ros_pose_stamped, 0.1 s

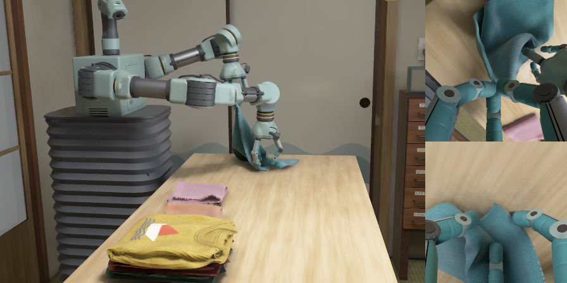R 578 -25 856, -5 9 -99, -100 -3 5, 45, tips 0 -30 146, 26 15 146, -27 15 147. L 471 61 1050, 10 -2 -99, 99 -1 10, 2, tips 0 9 145, 5 -6 143, -6 -7 143. Base. Camera 737 -1786 1290, -19 96 -20, 98 18 -3
right_pose: {position: {x: 0.5775, y: -0.0247, z: 0.8563}, orientation: {x: -0.716, y: 0.697, z: 0.051, w: 0.014}}
right_gripper: {position: 0.0447}
right_thumb: {thumb_x: 0.0000, thumb_y: -0.0299, thumb_z: 0.1464}
right_index: {index_x: 0.0263, index_y: 0.0154, index_z: 0.1465}
right_middle: {middle_x: -0.0265, middle_y: 0.0153, middle_z: 0.1467}
left_pose: {position: {x: 0.4710, y: 0.0609, z: 1.0498}, orientation: {x: 0.709, y: 0.703, z: 0.030, w: 0.044}}
left_gripper: {position: 0.0019}
left_thumb: {thumb_x: 0.0000, thumb_y: 0.0093, thumb_z: 0.1445}
left_index: {index_x: 0.0045, index_y: -0.0064, index_z: 0.1425}
left_middle: {middle_x: -0.0064, middle_y: -0.0073, middle_z: 0.1429}
base: {forward: 0.0000, left: 0.0000, turn_left: 0.000}

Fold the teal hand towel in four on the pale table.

right_pose: {position: {x: 0.5795, y: -0.0267, z: 0.8569}, orientation: {x: -0.716, y: 0.697, z: 0.045, w: 0.012}}
right_thumb: {thumb_x: 0.0000, thumb_y: -0.0302, thumb_z: 0.1464}
right_index: {index_x: 0.0267, index_y: 0.0156, index_z: 0.1464}
right_middle: {middle_x: -0.0258, middle_y: 0.0156, middle_z: 0.1471}
left_pose: {position: {x: 0.4710, y: 0.0608, z: 1.0498}, orientation: {x: 0.710, y: 0.703, z: 0.030, w: 0.043}}
left_gripper: {position: 0.0107}
left_thumb: {thumb_x: 0.0000, thumb_y: -0.0092, thumb_z: 0.1330}
left_index: {index_x: -0.0122, index_y: 0.0067, index_z: 0.1274}
left_middle: {middle_x: 0.0137, middle_y: 0.0076, middle_z: 0.1268}
base: {forward: 0.0000, left: 0.0002, turn_left: 0.000}
